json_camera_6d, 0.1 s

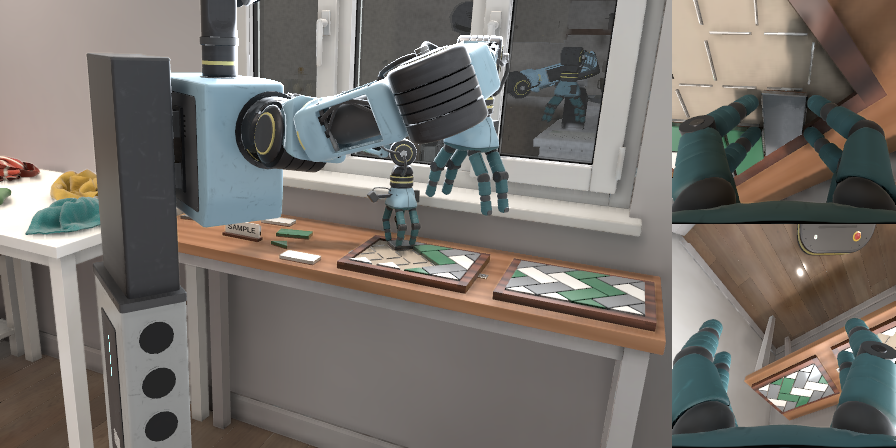R 213 -45 996, -3 96 28, -53 -26 81, 112, tips 19 -66 131, 19 66 131, -19 66 131, -19 -66 131. L 164 36 1554, -1 98 21, -33 -20 92, 45, tips 19 30 131, 19 -32 131, -19 -32 131, -19 29 131. Base. Camera 506, 3 -96 -28
{"right": {"position": [0.213, -0.045, 0.996], "rotation": [-0.849, 0.124, -0.515, -0.528, -0.256, 0.810], "gripper": 0.112, "thumb": [0.019, -0.066, 0.131], "index": [0.019, 0.066, 0.131], "middle": [-0.019, 0.066, 0.131], "ring": [-0.019, -0.066, 0.131]}, "left": {"position": [0.164, 0.036, 1.554], "rotation": [-0.943, 0.065, -0.327, -0.333, -0.199, 0.921], "gripper": 0.045, "thumb": [0.019, 0.030, 0.131], "index": [0.019, -0.032, 0.131], "middle": [-0.019, -0.032, 0.131], "ring": [-0.019, 0.029, 0.131]}, "base": [0.000, 0.000, 0.000]}

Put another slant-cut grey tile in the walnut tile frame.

{"right": {"position": [0.214, -0.045, 0.996], "rotation": [-0.849, 0.124, -0.514, -0.528, -0.256, 0.810], "gripper": 0.112, "thumb": [0.019, -0.066, 0.131], "index": [0.019, 0.066, 0.131], "middle": [-0.019, 0.066, 0.131], "ring": [-0.019, -0.066, 0.131]}, "left": {"position": [0.164, 0.036, 1.554], "rotation": [-0.943, 0.065, -0.327, -0.333, -0.199, 0.921], "gripper": 0.050, "thumb": [0.019, 0.033, 0.131], "index": [0.019, -0.033, 0.131], "middle": [-0.019, -0.033, 0.131], "ring": [-0.019, 0.033, 0.131]}, "base": [0.000, 0.000, 0.000]}
